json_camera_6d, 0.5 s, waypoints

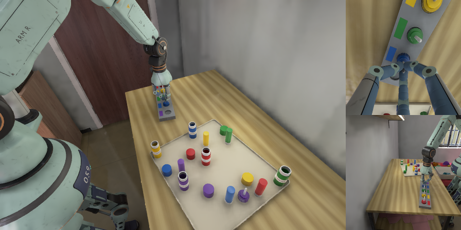R -39 -87 847, 12 74 66, 99 -11 -5, 1, tips 0 -8 146, 7 5 147, -8 5 146. Base. Camera 551, -11 -75 -66
{"arm": {"position": [-0.039, -0.087, 0.847], "rotation": [-0.039, -0.664, 0.746, 0.992, -0.112, -0.048], "gripper": 0.001, "thumb": [0.000, -0.008, 0.146], "index": [0.007, 0.005, 0.147], "middle": [-0.008, 0.005, 0.146]}, "base": [0.000, 0.000, 0.000]}

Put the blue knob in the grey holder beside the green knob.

{"arm": {"position": [-0.039, -0.086, 0.847], "rotation": [-0.039, -0.665, 0.746, 0.992, -0.113, -0.049], "gripper": 0.020, "thumb": [0.000, -0.019, 0.146], "index": [0.016, 0.009, 0.147], "middle": [-0.018, 0.010, 0.146]}, "base": [0.000, 0.000, 0.000]}
